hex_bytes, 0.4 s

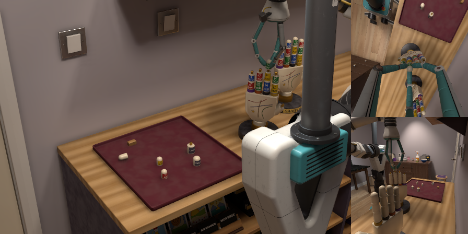R 294 601 1402, -2 100 1, -39 -1 92, 13, tips 0 -12 199, 11 7 199, -11 7 199. Base. Camera 873, 0 49 87, 100 1 0

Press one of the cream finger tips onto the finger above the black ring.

8037FF806800800800FFF8008257EB7CE7DC7E08337EA7ED800800800
